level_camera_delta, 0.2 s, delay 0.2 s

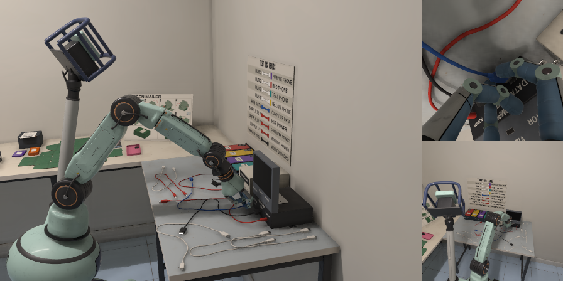R 115 690 1341, 45 88 13, 83 -47 30, 23, tips 0 29 102, 14 5 136, -14 4 136. Base. Camera 710, -1 30 95, 100 2 0

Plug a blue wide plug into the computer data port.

R511501502500500500485t500499499i490499495m510499495 B500500500
